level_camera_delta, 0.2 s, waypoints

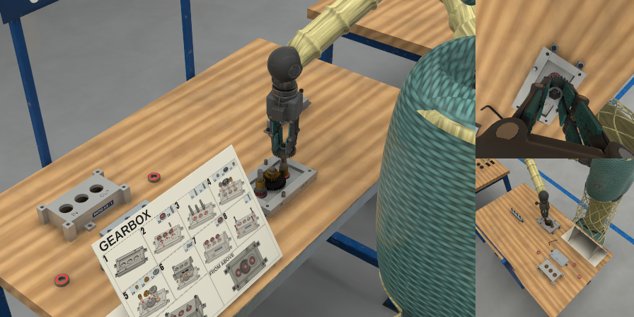R 95 1116 1545, 0 100 0, 91 0 -42, 25. Base. Camera 1242, -1 60 80, 100 2 0

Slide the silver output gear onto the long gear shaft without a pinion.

R500527500500501500490 B500500500
